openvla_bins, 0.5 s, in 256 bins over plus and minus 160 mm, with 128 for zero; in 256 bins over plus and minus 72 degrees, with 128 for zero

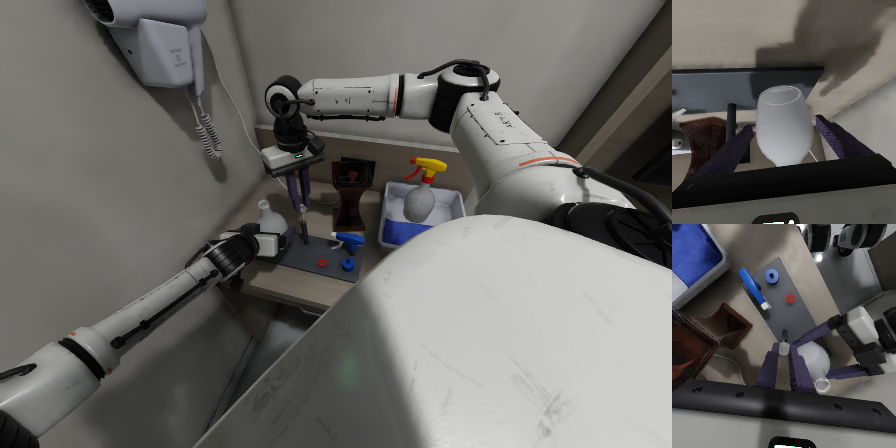R -93 -54 600, 0 69 72, -83 41 -39, 18. L -193 16 674, 7 -21 98, -100 -6 6, 116. Base. Head -47 46. Camera 567, 0 -69 -72

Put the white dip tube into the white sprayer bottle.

128 128 128 128 128 128 0 128 128 130 128 128 128 151 128 128 128 128 128
